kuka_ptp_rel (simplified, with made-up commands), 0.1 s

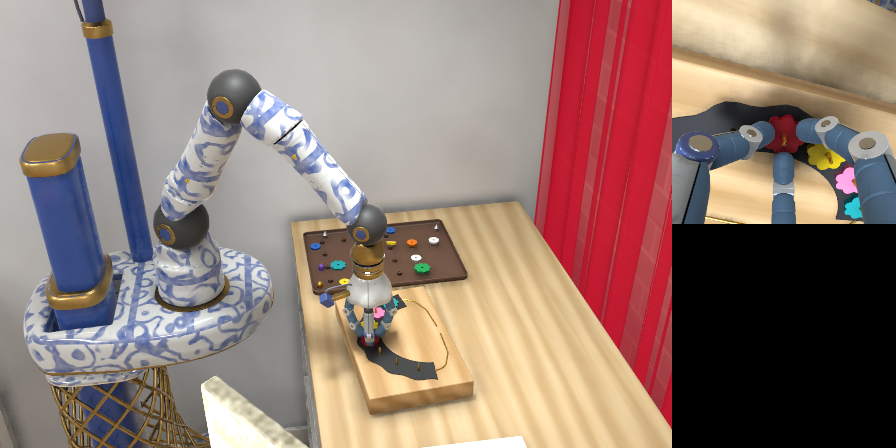R joints 34 23 6 116 -3 40 -106, 416 -198 905, 1 0 -100, 18 98 0, 22, tips 0 -17 146, 18 10 147, -17 9 147. Torso joints 521. Base. Camera 245 -1366 1871, 8 85 -52, 99 -12 -4

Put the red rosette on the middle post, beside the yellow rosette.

GRIP(36.5)
SET_thumb({thumb_x 0.0, thumb_y -1.8, thumb_z 0.5})
SET_index({index_x -0.1, index_y 1.1, index_z 0.6})
